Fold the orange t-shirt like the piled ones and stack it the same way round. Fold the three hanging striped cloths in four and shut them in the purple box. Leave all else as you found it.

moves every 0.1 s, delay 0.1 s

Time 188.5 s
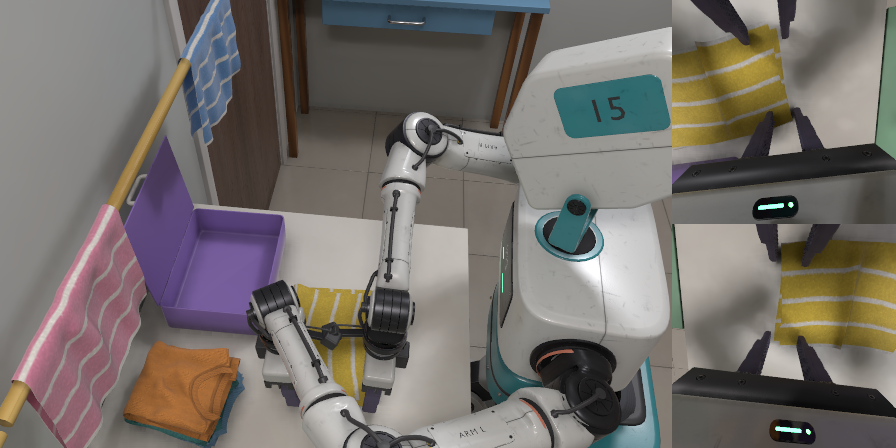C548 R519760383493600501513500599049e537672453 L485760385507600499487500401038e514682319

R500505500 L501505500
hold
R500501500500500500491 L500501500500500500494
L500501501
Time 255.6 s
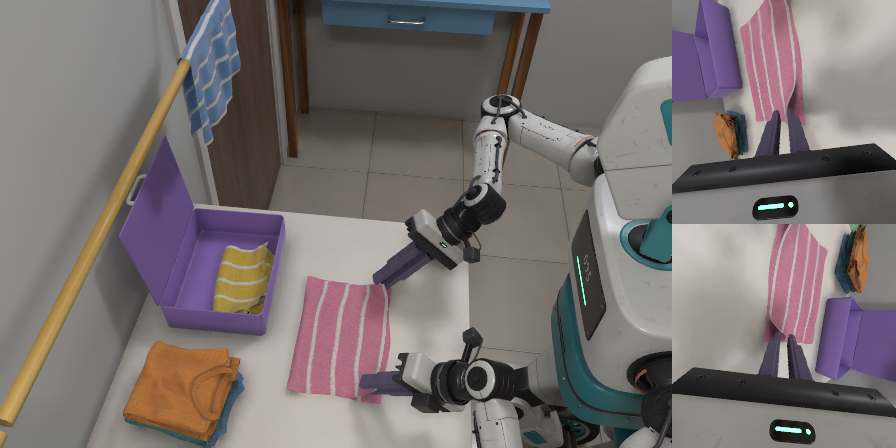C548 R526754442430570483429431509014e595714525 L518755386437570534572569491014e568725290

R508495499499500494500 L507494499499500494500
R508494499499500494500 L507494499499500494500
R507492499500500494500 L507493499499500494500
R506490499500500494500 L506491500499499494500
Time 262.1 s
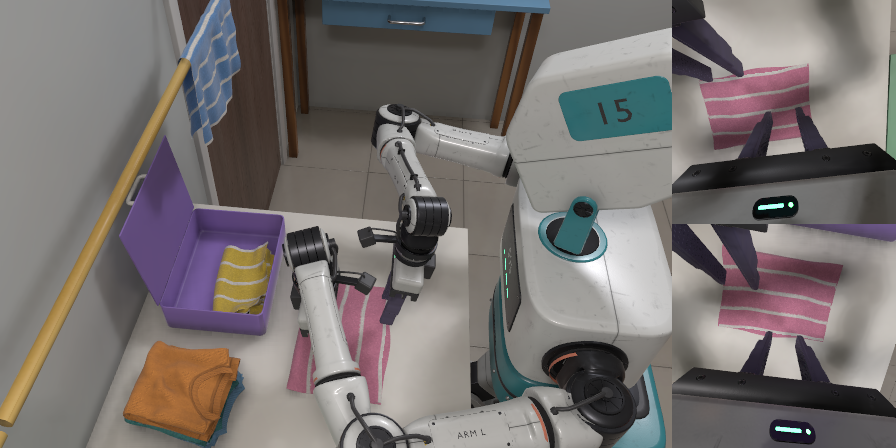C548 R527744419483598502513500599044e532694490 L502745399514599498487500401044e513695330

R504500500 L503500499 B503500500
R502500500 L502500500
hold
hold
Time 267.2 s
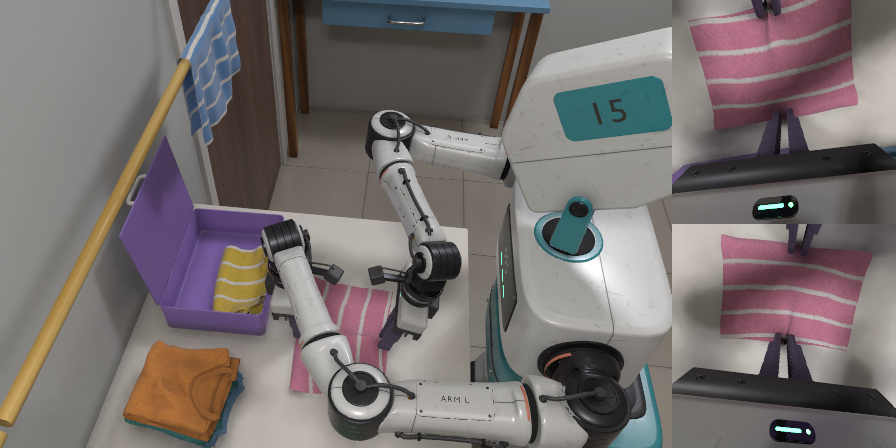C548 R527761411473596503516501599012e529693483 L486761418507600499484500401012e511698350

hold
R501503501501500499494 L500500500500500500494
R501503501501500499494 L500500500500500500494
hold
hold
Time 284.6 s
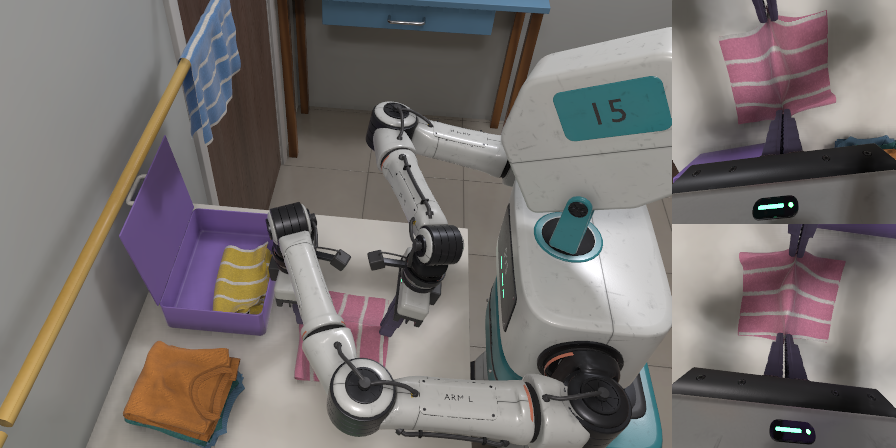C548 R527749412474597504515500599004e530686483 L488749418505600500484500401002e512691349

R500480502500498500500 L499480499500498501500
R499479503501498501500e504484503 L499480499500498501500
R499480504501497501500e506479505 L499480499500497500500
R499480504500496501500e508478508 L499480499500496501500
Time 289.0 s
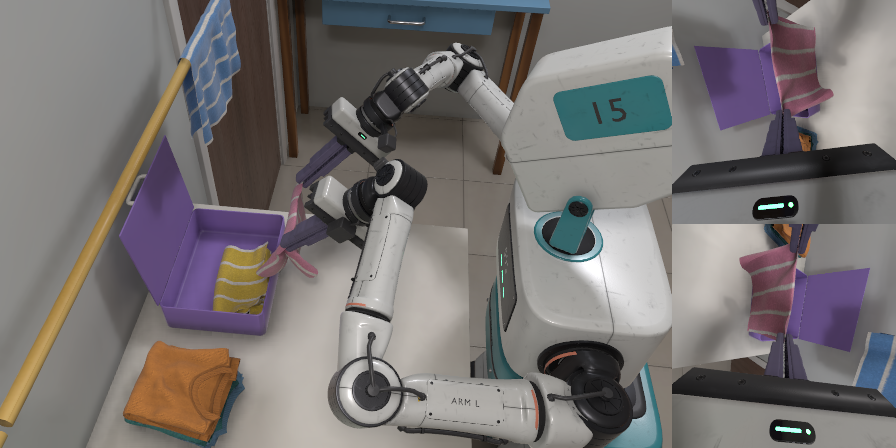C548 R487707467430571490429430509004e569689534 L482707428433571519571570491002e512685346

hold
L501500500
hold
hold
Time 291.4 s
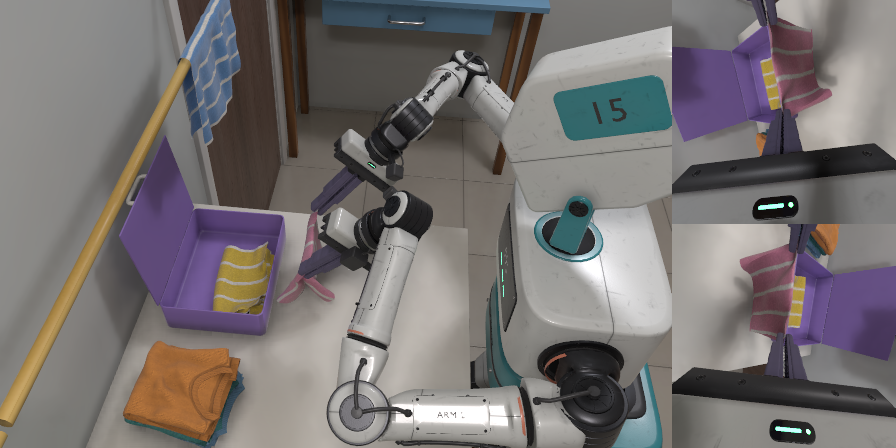C548 R494727466435575490424435510004e573696537 L489727427438576519576565490002e512709350

R491506501 L492506501
R487504502 L487505502
R484503502 L484503502
R483502502 L483502502
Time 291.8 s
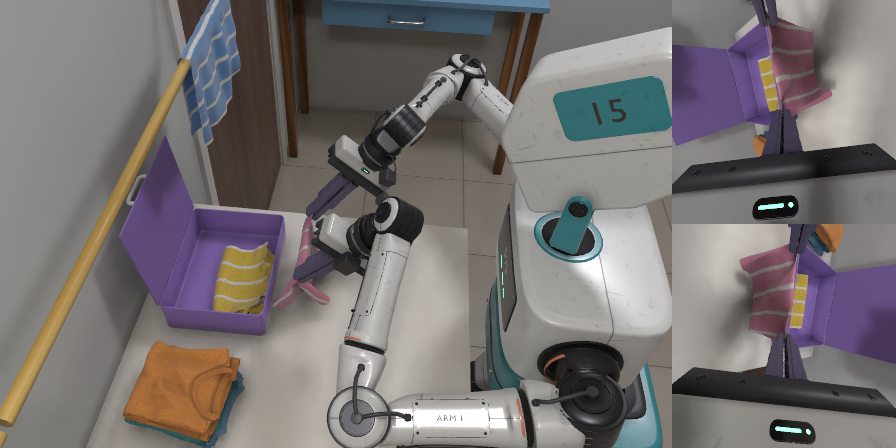C548 R489729467435575490424436510004e571697536 L484730428438576519576564490002e512710348

R483501502 L483501502
R483501502 L483500502
R482501503 L482500502
R481501503 L481501503
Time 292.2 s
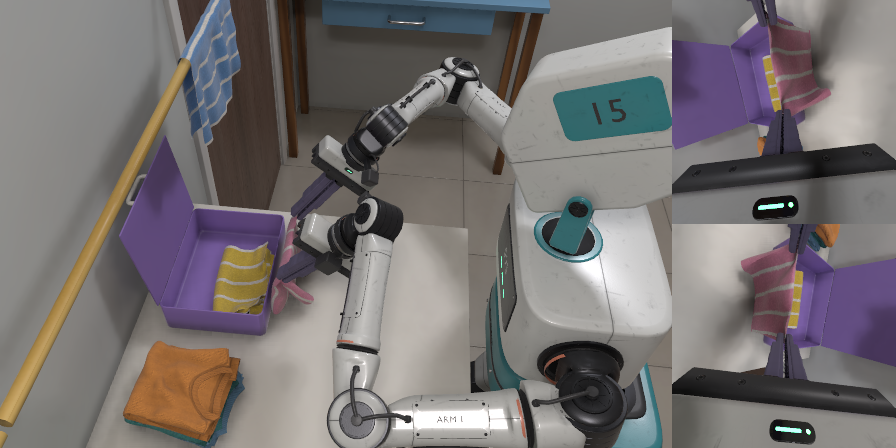C548 R481730468435575490424436510004e567698534 L476730429438576519576564490002e512709348

R480501502 L480501503
R480502503 L480502502
R480503503 L480503502
R480504503500500501500 L480505503501500501500
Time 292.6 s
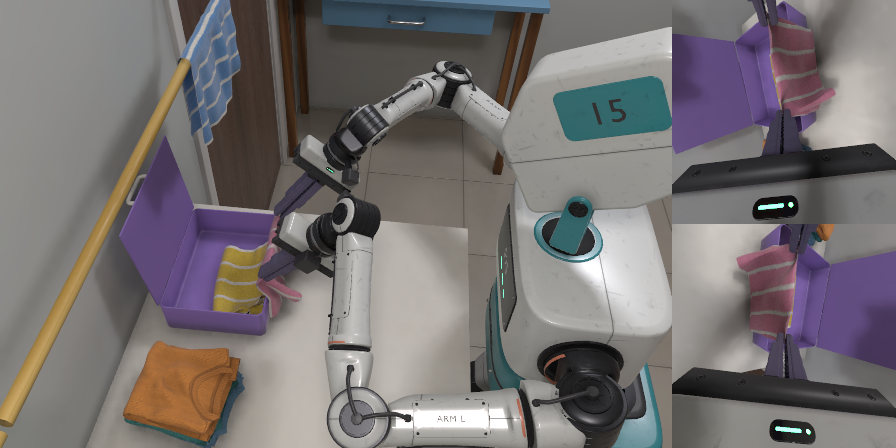C548 R472731469435575489424436510004e563699531 L468731430438576519576564490002e512709348

R480506502500500502500 L480506503500500502500
R481506502 L481506502
R482506502 L482506502
R483506503 L483507502
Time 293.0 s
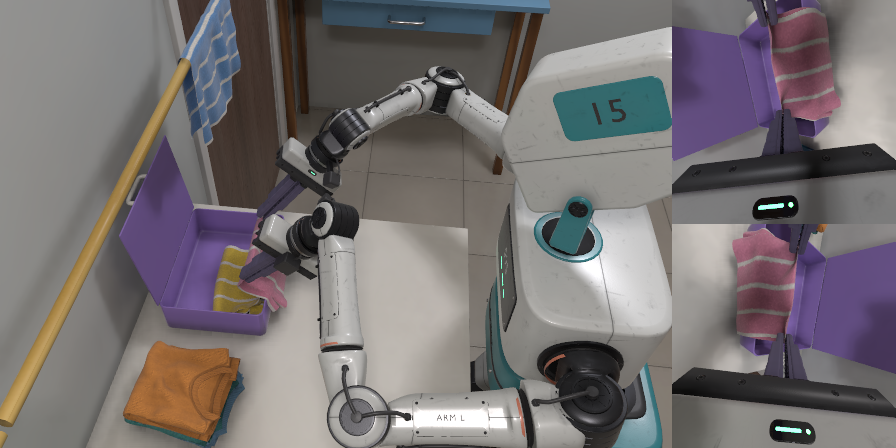C548 R464734470434574489425435510004e560700529 L459734431437576519575565490002e512710349

R484507502 L484507502
R485506502500500500500 L484506502
R485506502500500499500 L485506502501500500500
R485507502 L486506502501500499500
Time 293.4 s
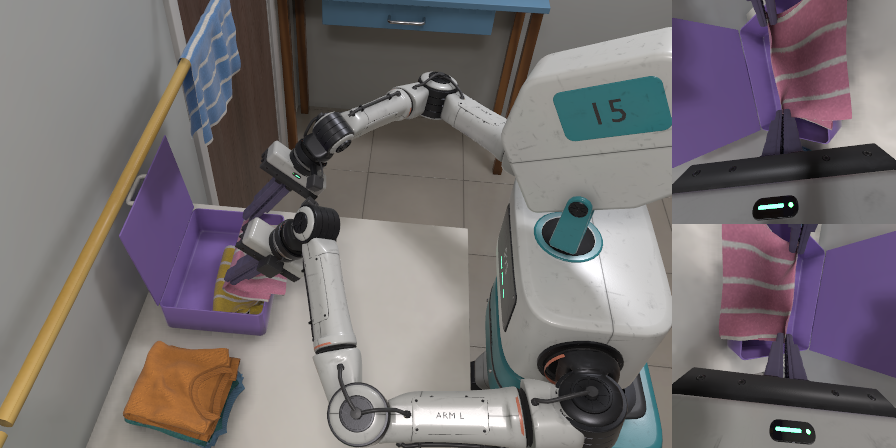C548 R456736471434575489425435510004e556701526 L451737432437576519575565490002e512710351

R486507502500500499500e494498495 L486506502500500498500
R488507502500500499500 L488506502
R489506501500500499500 L489507501500500499500
R490507501500500498500 L489508501500500499500
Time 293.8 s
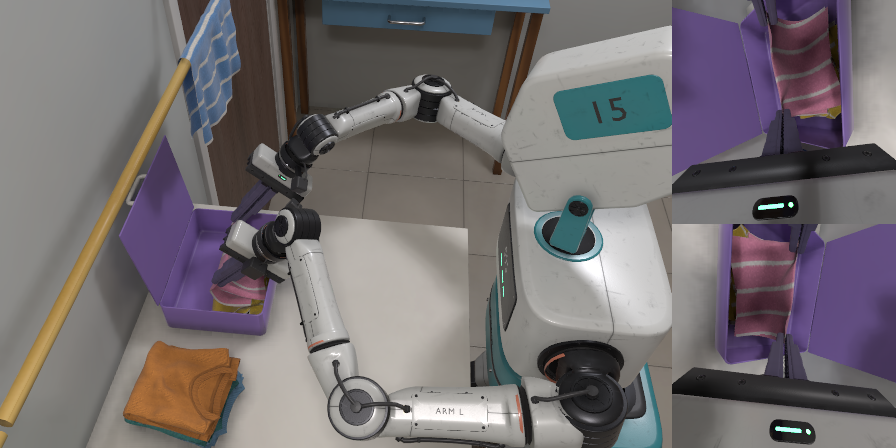C548 R451740472436576489423437510004e553701523 L446740433439577519577563490002e512710353

R490507501 L490507501500499498500
R491508501500500499500 L491507502
R492508502500500498500 L492507501500500498500
R493507501499500498500 L493508501
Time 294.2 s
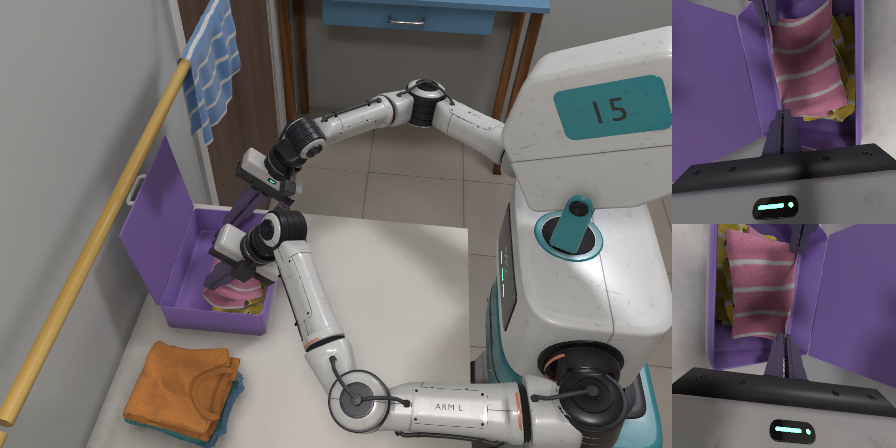C548 R446743472438578489422439510004e550702520 L441743433441579518578561490002e512710356

R494507501499500498500 L494507501500500498500
R496504501 L497505500
hold
hold
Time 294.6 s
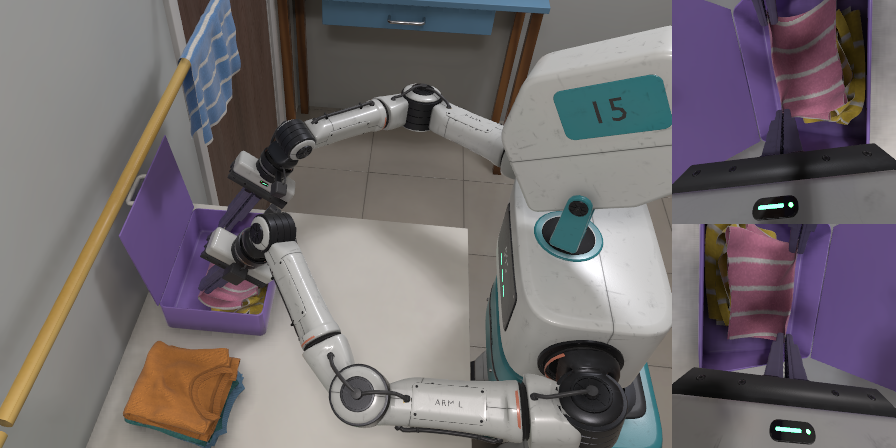C548 R444746473440579488420441511004e548703519 L439746434443580518580559490002e513710358

R500500500
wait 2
R497504500500500499500 L497503500500500499500
R495507501 L494507501
R494509501500500499500 L493508502500500499500
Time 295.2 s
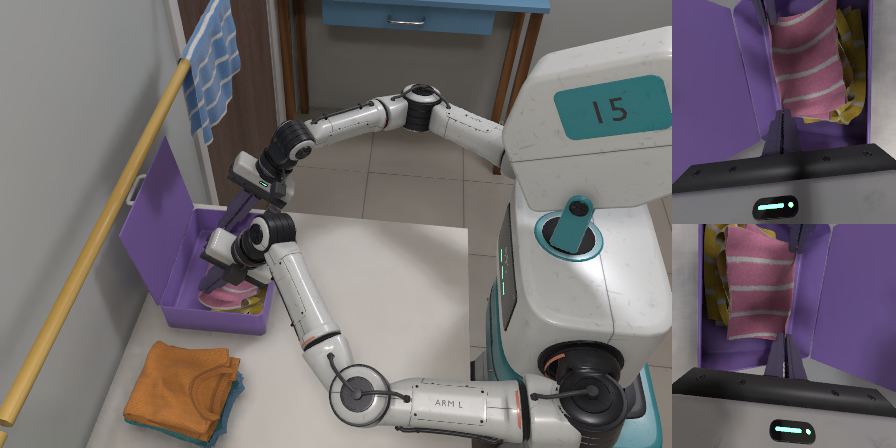C548 R443747473441580488420441511004e548703518 L438746434444581518580558490002e513710359

R494508501500500499500 L494508501
R495508500500500499500 L495508500500500499500
R495508500500500499500 L495509500
R495508501500500499500 L496508501500500499500
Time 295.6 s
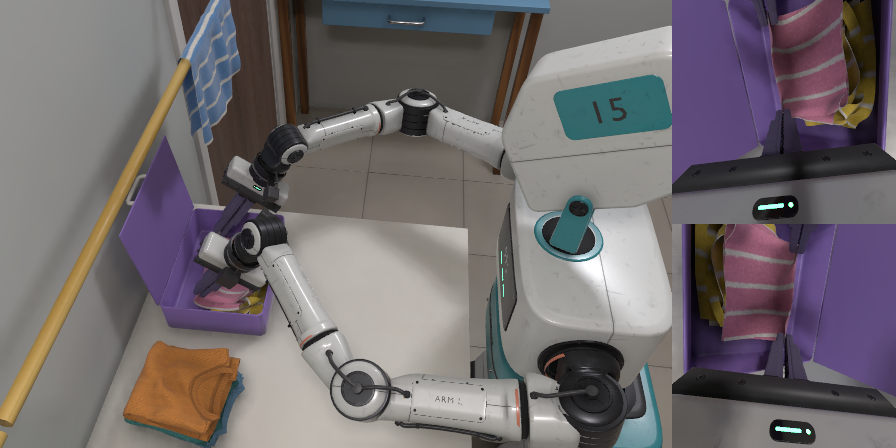C548 R440751473442581488419443511004e546705516 L435751434445582518581557490002e513711361

R496507501500500499512 L497507501499500499514
R498504500 L498504501
L499501500
hold
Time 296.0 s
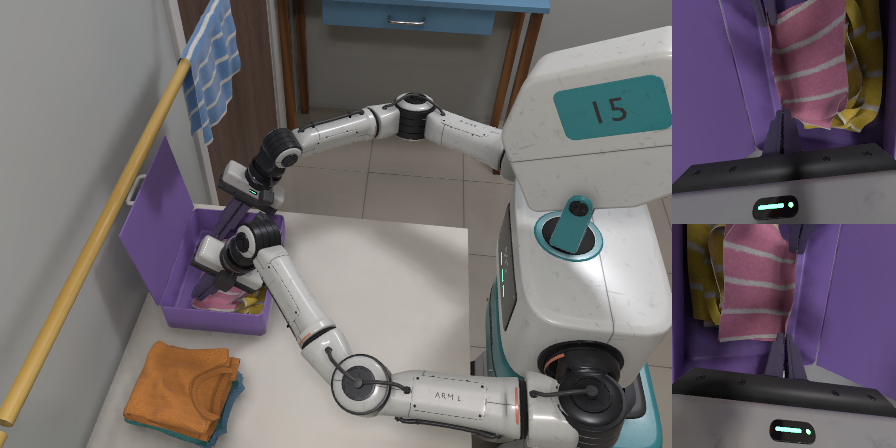C548 R439753473443581488418444511010e545705514 L434753434446582517582556489016e514711362

hold
hold
hold
R499498501 L499498500
R497495501 L497495500
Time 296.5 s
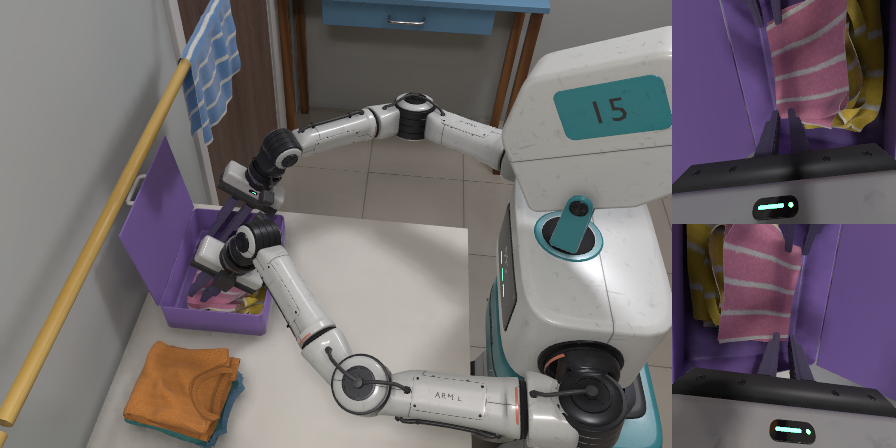C548 R439753473443581488418444511016e545705514 L434753434446582517582556489016e514711362

R495493500 L495494501
R494493500500500501500 L494493501501500501500
R494493500500500502500 L494492501501500502500
R496492501501500503500 L495492500500500503500
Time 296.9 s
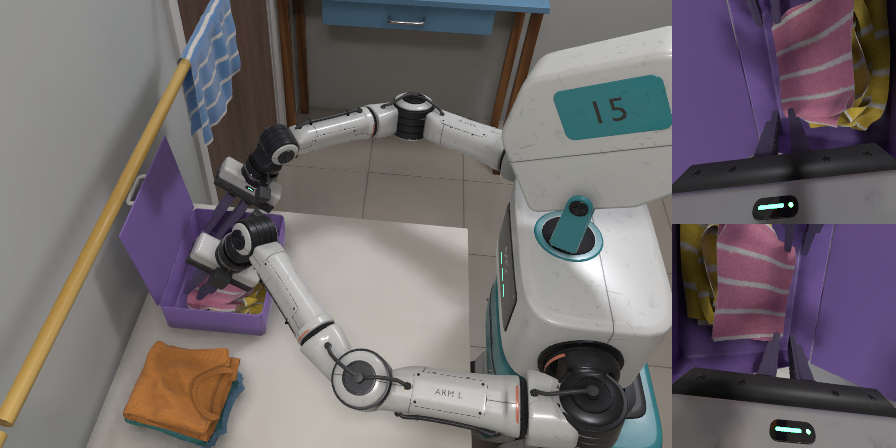C548 R437750473442581488419443511016e544704513 L432750435445582518581557490016e514709364

R499490501501500503500 L500490501500500503500
R503488500500500503500 L504488500500500503500
R508485498500500503500 L508485499500500503500
R512483499500500503500 L512483498501500503500
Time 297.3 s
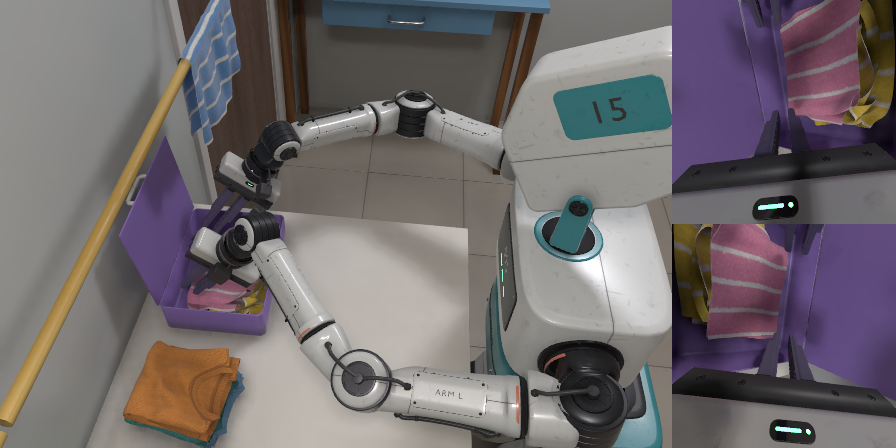C548 R437745473438578489421439510016e546703516 L433745435441579518579561490016e513708361

R517480498500500503500 L516480498501500503500
R520478497501500503500 L520479497500500503500
R524476497501500503500e514490515 L524476497500500504500
R525477497500500503500e516488515 L524476496500500504500
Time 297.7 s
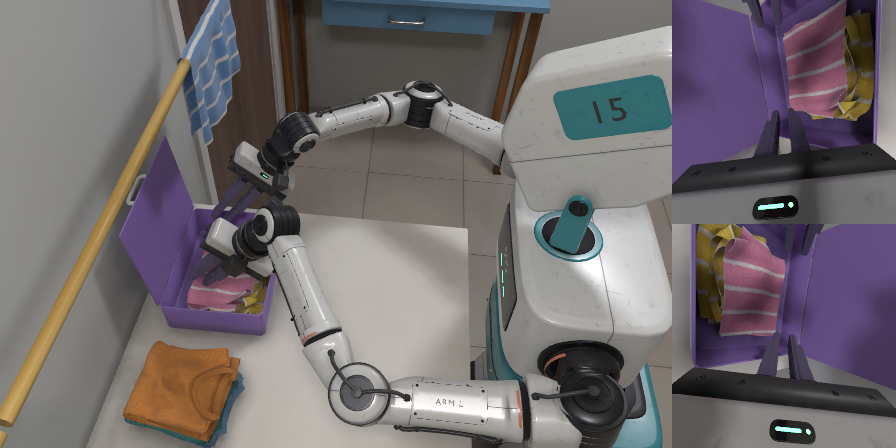C548 R445736472434575490425435510016e551700522 L441736434437576519575565490016e512707354

R516486498500500502500e511494510 L515485498
L505496500
L500501500
hold
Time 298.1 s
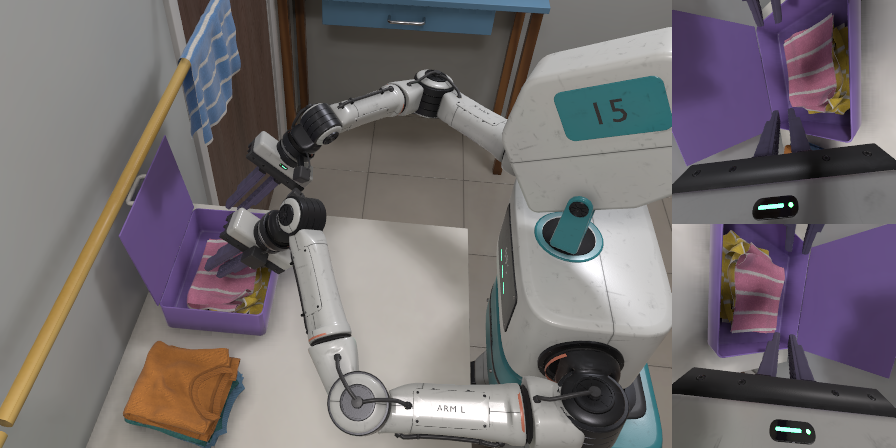C548 R451731472432573490426433510016e554698524 L446730433435574519573567490016e512706353

R501499501
R507495506500500504500
R513490511500500508500
R516489515501500509500
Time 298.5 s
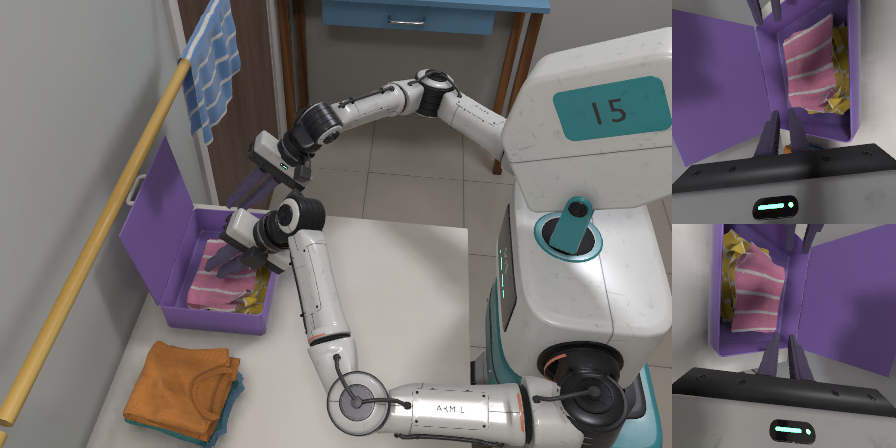C548 R453729473429570490429430510016e559699528 L446730433435574519574567490016e512706353

R515488515501499509500 L500500502500501500500
R515488516501499509500 L503501513501506500500
R515487517501499508500 L507503525502512501500
R514486517500499508500 L510503531502515502500
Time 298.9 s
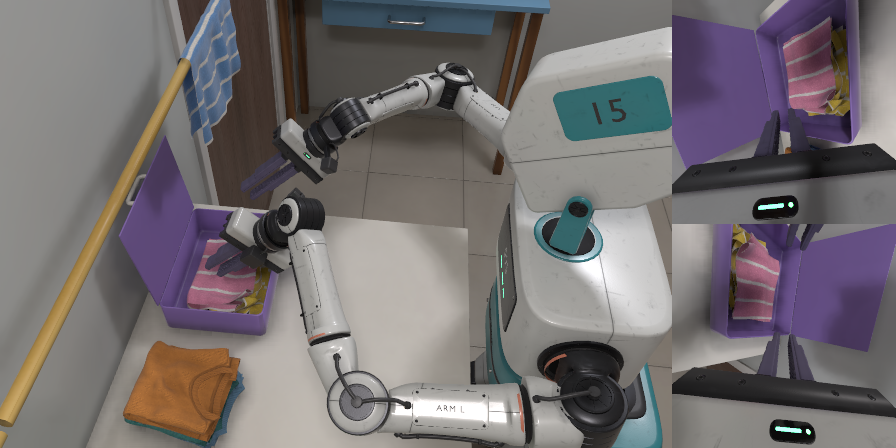C548 R461723482419558490441420507016e571700536 L447731438437573526572568484016e512707354

R513486518500500509500 L511502532502516502500
R513486521501500511500 L513501533503516502500
R513484524502499513500 L514501534503517503500
R513482526502499514500 L516500535504517503500
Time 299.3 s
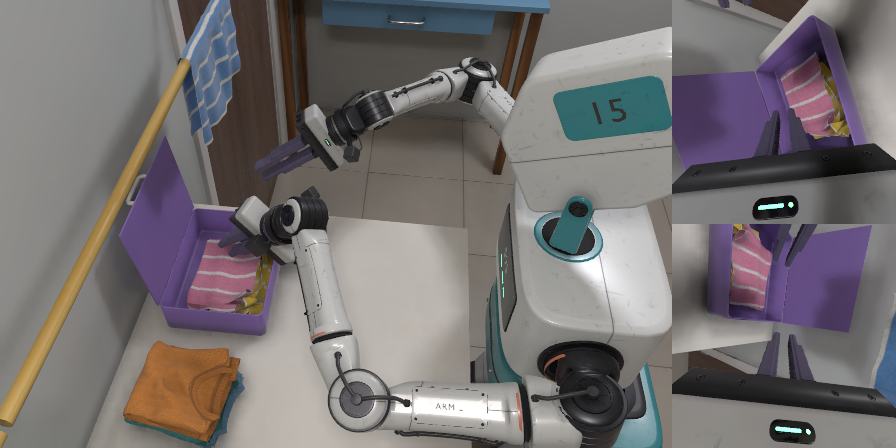C548 R466717489412546490453412506016e587701541 L452732451442570541565570471016e512710356

R513482528501499515500 L517499535505517503500
R513482529501499515500 L519498535505518504500
R513481529502499514500 L521496535505518505500
R512480527502499514500 L522494534507517505500e501504504
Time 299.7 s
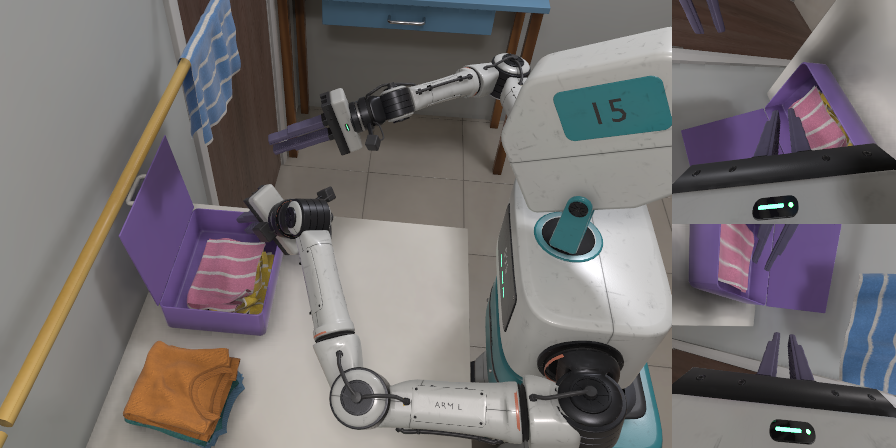C548 R472709502404525490474403503016e605700543 L460731467452564560551576460016e513714359

R510482524501499513500 L521494531507515504500
R506491514501499508500 L512496518504509503500e499495500
L504499506e497486494
Le496480492
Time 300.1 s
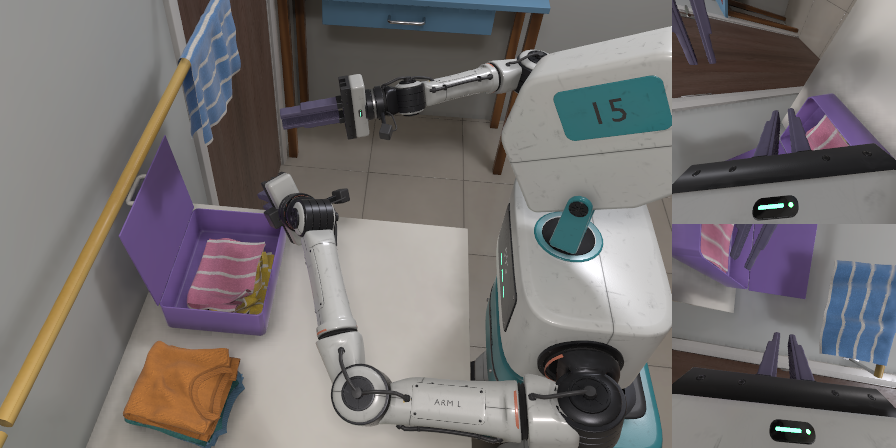C548 R476703510401511489489401501016e613698543 L468729478460556572539582458016e513711359

Le496477493
R501496504500501503534 L504498505502503501500e498484495
R503490509500500507500 L511494514504508503500
R504488510501499510500 L517492521506511504500
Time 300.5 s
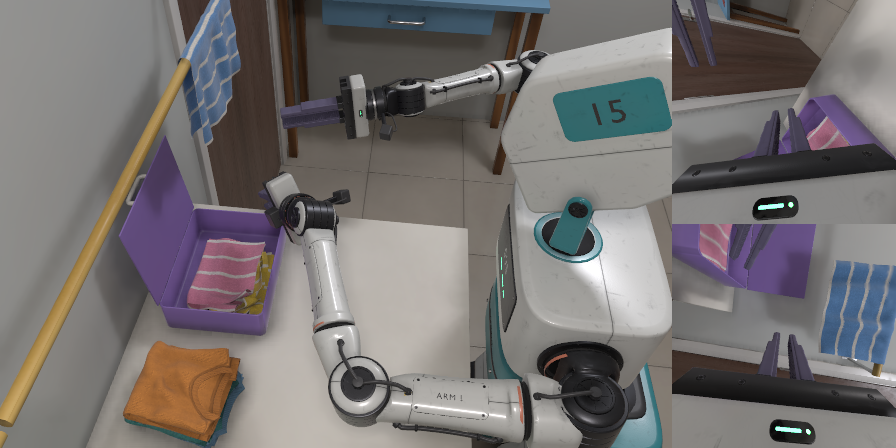C548 R476702511401507489493400501016e615698543 L469728479462554575537583459016e512705357

R504489510501500510500 L519491523507512505500
R503488508501500510500 L518489522508511506500
R503487507502500511500 L519487521509511506500
R502487507502499511500 L520485521510511506500
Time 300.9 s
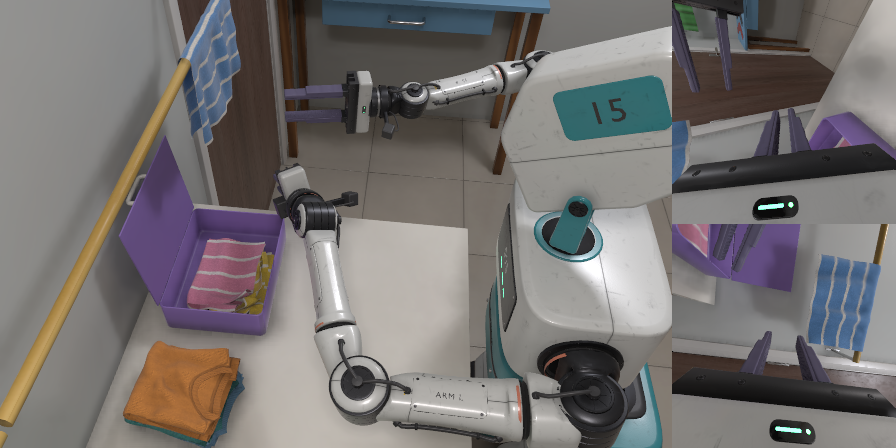C548 R478696515401492489508400499050e617699542 L477724489472542586523590463016e513709359

R502487507501499511500 L518483520511510507500
R503486506501499512500 L518482519512509507500
R502486505502499513500 L518479517513508508500
R502487503502500513500 L516478515513507508500
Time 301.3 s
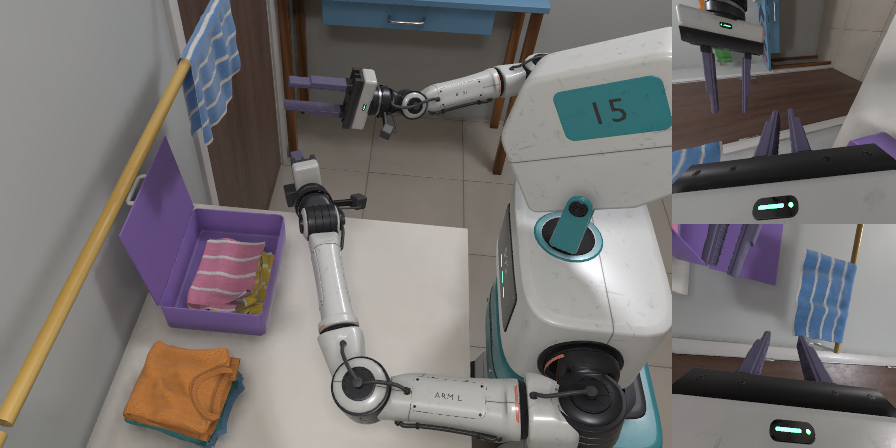C548 R479691519404475487526403497050e616700542 L485716498482524595508597477016e514714362

R502490503502500512500 L513477512514506508500e502506505
R501491503502499513500 L510477509514504508500
R500492501502499512500 L508477506514502509500
R500493500501500509500 L505477505514500508500e499494502
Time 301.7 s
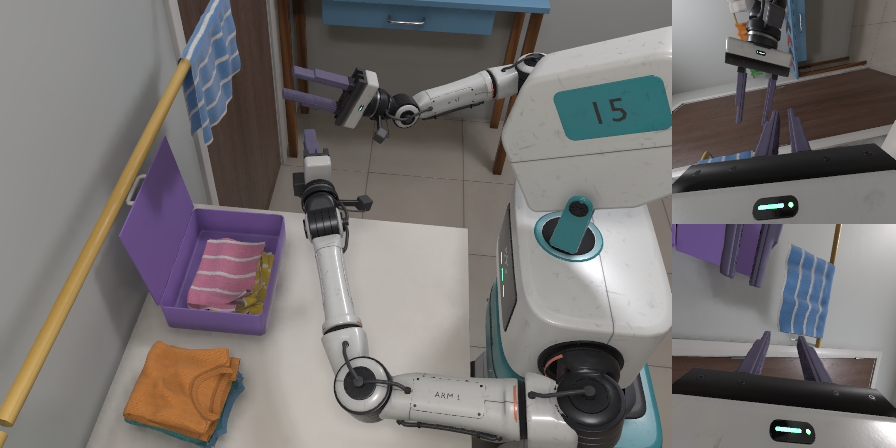C548 R479686520411457485544410494050e611700543 L491706503488502599494600497016e515718364

R500495500500500507500 L502478502513498508500e494471498
R499496500501500507500 L498478498513497508500e497484499
R498495500501500507500 L497478496513496508500e502508502
R498495499501500506500 L495480494513495507500
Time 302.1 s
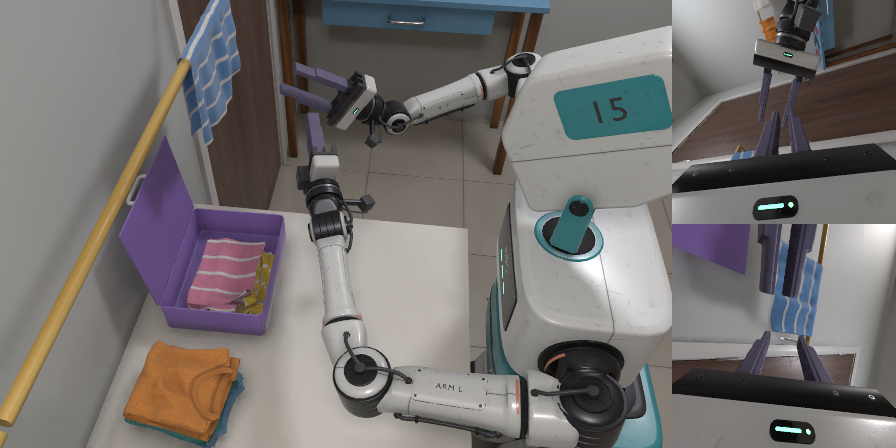C548 R479684520416447484554416493050e606701543 L491696503486480597482597517016e514713364

R499496500501501506500 L494480492513493507500
R498496500501501507500 L491481490512491508500e507524506
R498497500500500507500e485498499 L488484488511490507534e508524505
R498497499500500507500 L487486486511489506500
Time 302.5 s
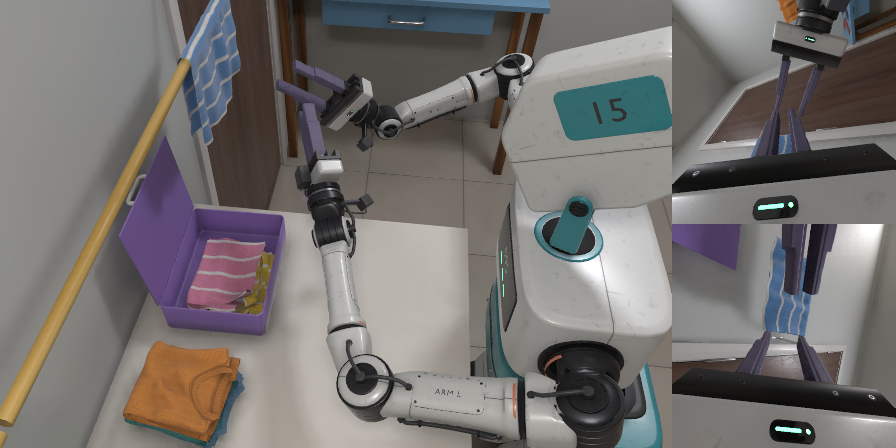C548 R478682520422439484562422491050e601701543 L487687499478461589468589532016e517722366

R498496499501500507500 L487487485510488506500
R497499500501500506500 L485489484509488506500
R498498499501500506500 L484490482508487505500
R498498498501500504500 L485492480508486505500
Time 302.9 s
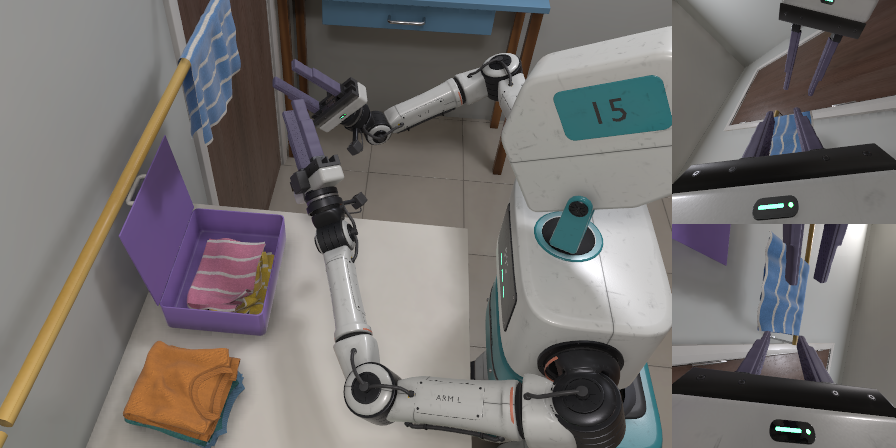C548 R477681519429432483570429491050e594701543 L481682492467446577454581537050e520729368

R498498499500500502500 L486494480507486504500
R498498499 L485495479506486504500
R498499499500500501500 L485496479505485504500
R498499499500500502500 L486498479505485503500
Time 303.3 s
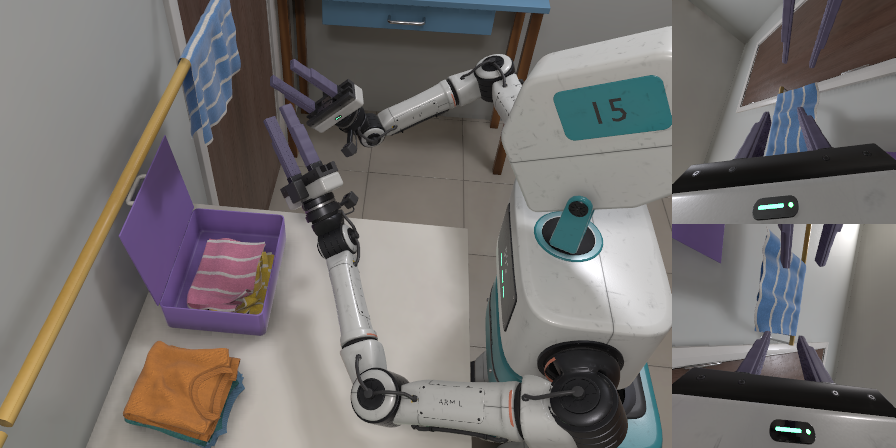C548 R477680519431430483572432491050e592701542 L474679483456436563441574532050e523735369

R497499499500500502500 L488499479504486502500
R497498498 L489499479504487503500
R497499498500500501500 L490500479503487503500
R497499498500500502500 L490501480502487502500
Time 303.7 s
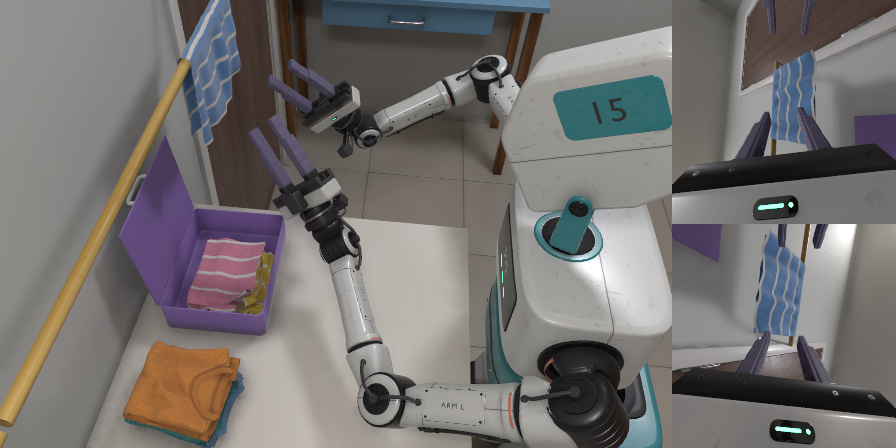C548 R475679518433428483574433491050e589701542 L469679474447431549431569523050e526739370

R497500498 L491502482502488501500
R497500498501500501500 L493502483502489501500
R498500499501500501500 L494502484502490501500
R499500499500500501500 L497500491501494501500
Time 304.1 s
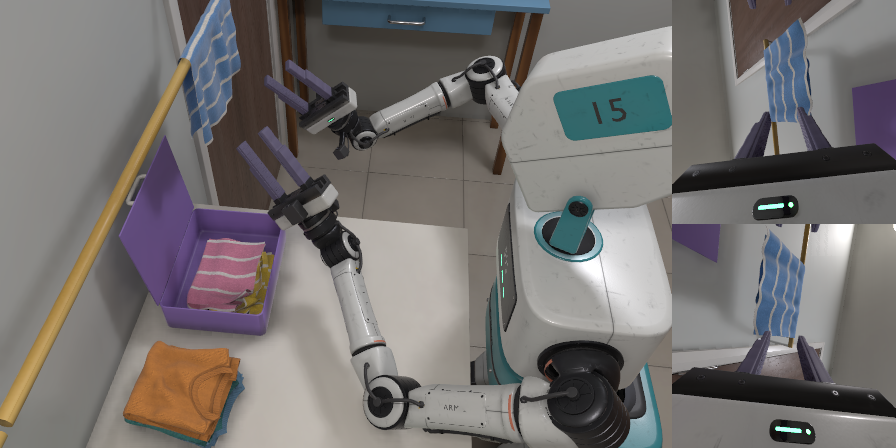C548 R474679517435427482576435490050e587702541 L465680465440429536427567512050e528742371

hold
L500500500
hold
Le497496499
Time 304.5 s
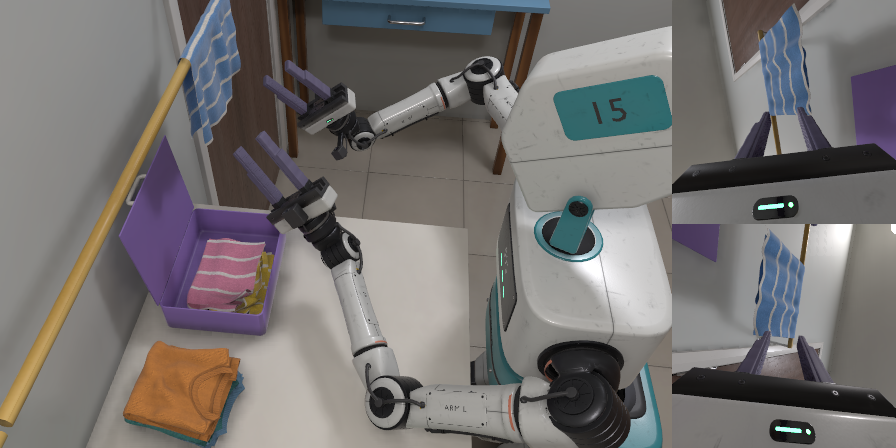C548 R474679517435426482576436490050e587702541 L465680464439428534426567510050e528742371

L501500501e489487495
Le483477492
Le482472492
Le483470495
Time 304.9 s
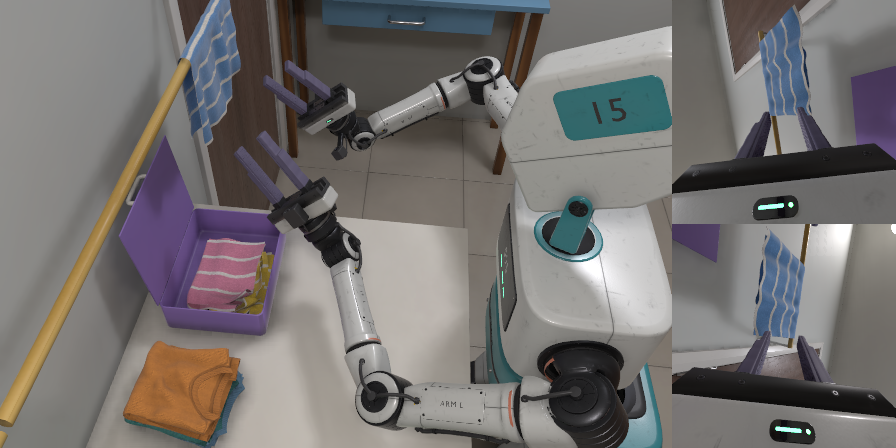C548 R474679517435426482576436490050e587702541 L465679464440428534426567510050e522733368

Le485469497
L499500500e488469499
R500499500 Le490467501
Le492467502
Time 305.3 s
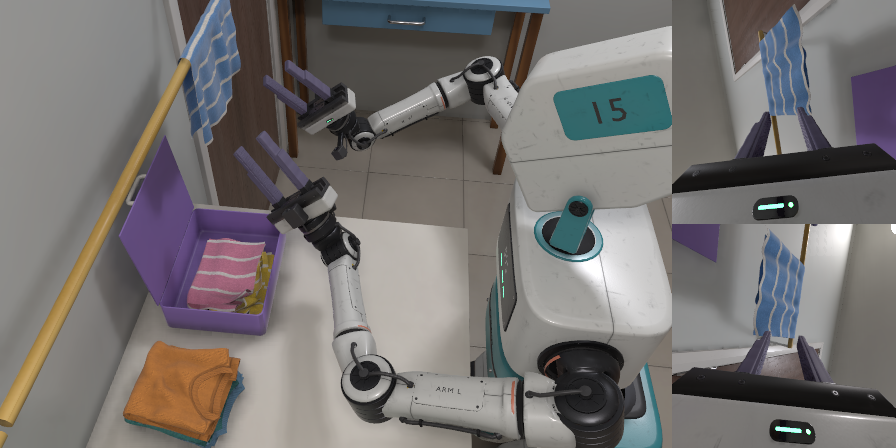C548 R474679517435426482576436490050e587702541 L465680464440428534426566510050e517719367

Le494465506
Le497466508
Le500467511
Re498498500 L500500500e502471510
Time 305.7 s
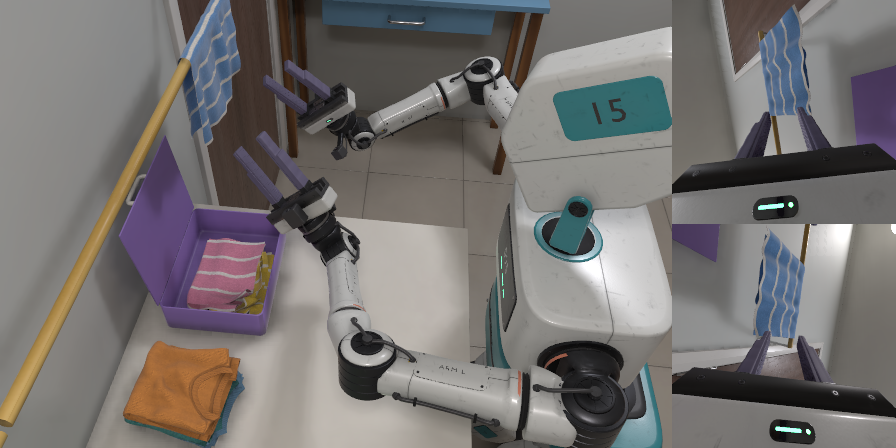C548 R474679517435426482576436490050e587702541 L465679464440428534426566510050e515704371

Le501483506
hold
L500500500
hold
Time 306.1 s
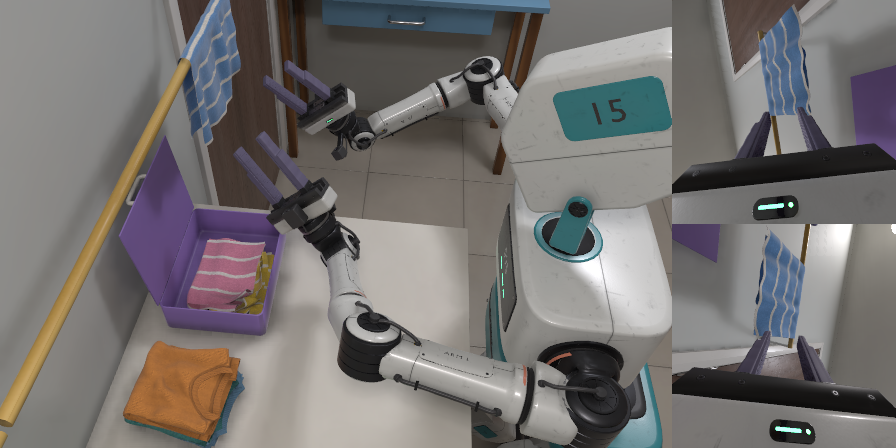C548 R474679517435426482576436490050e587702541 L465680464440428534426567510050e516700372

hold
R492500500 L493500501
R484501500 L486500502
R482501500 L485500502
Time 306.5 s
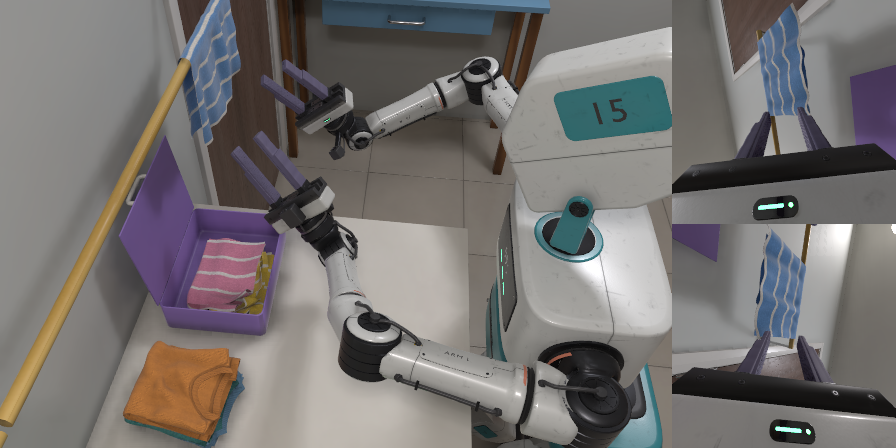C548 R470679517435426482576436490050e583702540 L462680464440428534426567510050e516700373

R483501501 L487500503
R484500501 L487500502
R484500501 L487501501
R485499501 L489500501
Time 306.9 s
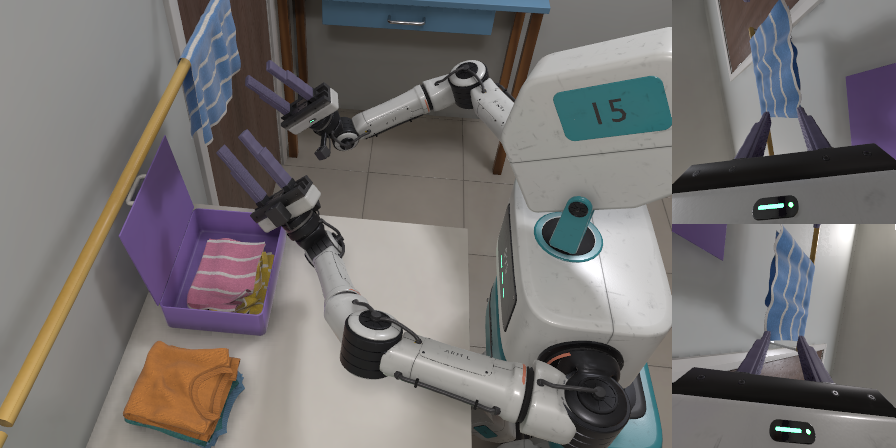C548 R463679517435426482576436490050e577703538 L456680465440428534426567510050e517702375

R486499501 L490499502
R487498501 L490498502
R489497501 L491497501
R491496501 L493496500
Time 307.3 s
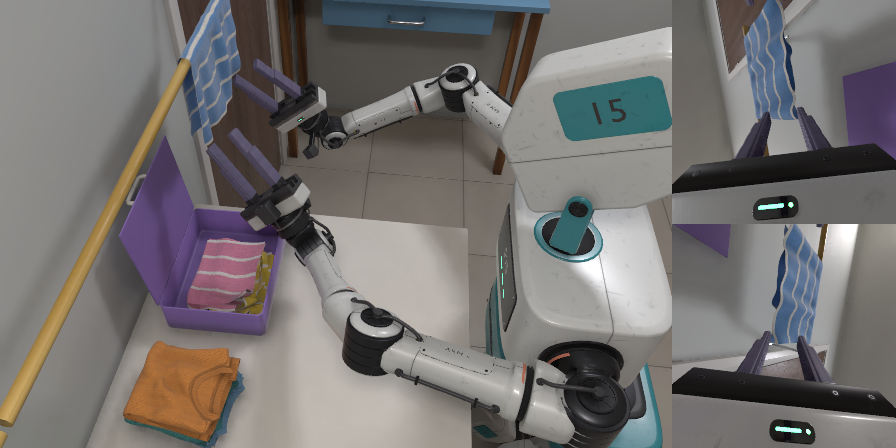C548 R457678518435426482576436490050e572703536 L451679466440428534426567510050e517703377

R493495501e493496497 L495495501
R495494501 L497493501
R497494500 L498493501
R498496501 L499496500
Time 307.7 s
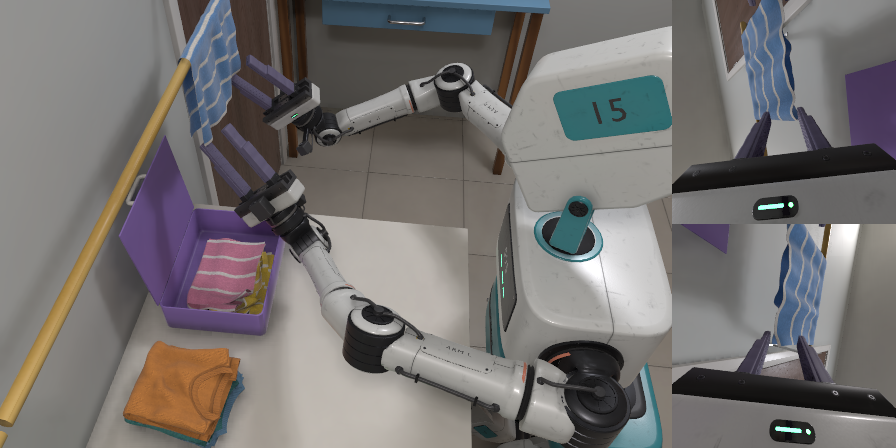C548 R455676518435426482576436490050e570702535 L450676466440428534426567510050e517701377

R499498501500500500490 L499499500500500500490
R501500500 L500500500
R502500500500500500480 L502500500500500500480
R503500500 L502499499
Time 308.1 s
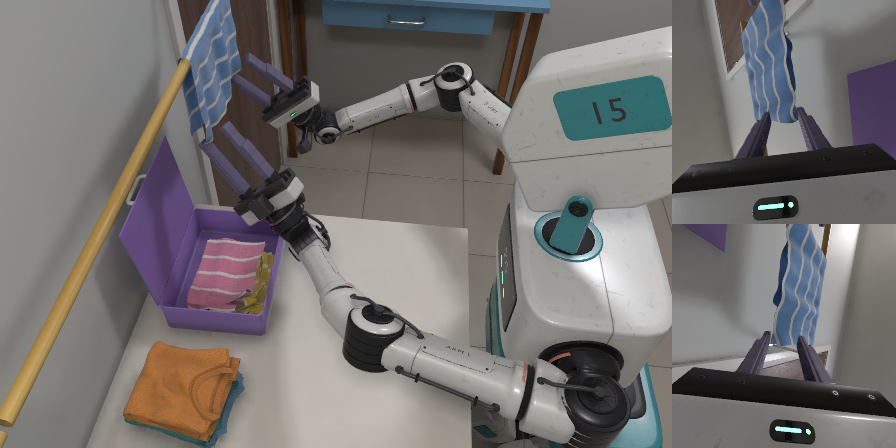C548 R455676518435426482576436490031e570701535 L450676466440428534426567510050e517701377

R502499499500500500490 L502499500500500500471
R502499499 L502500500
R502499499500500500490 L501500500500500500490
R502500500500500500490 L501499499500500500490
